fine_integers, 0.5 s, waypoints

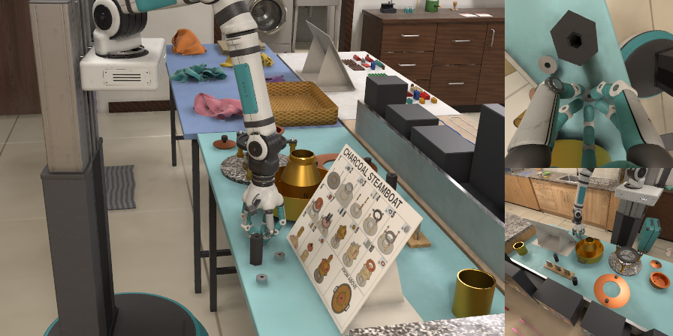R 439 -304 34, 0 0 -100, -30 95 0, 23, tips 0 -23 144, 17 -5 142, 11 15 142, -10 14 142, -17 -6 142. Base. Camera 325 -1762 847, 5 92 -39, 100 -5 2
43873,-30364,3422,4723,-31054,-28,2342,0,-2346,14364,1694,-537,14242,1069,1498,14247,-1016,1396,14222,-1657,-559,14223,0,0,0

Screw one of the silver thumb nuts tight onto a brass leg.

43832,-30232,3379,4858,-31027,-33,3885,0,-2658,14625,2482,-826,14643,1510,2133,14646,-1531,2147,14632,-2521,-854,14613,9,22,-1
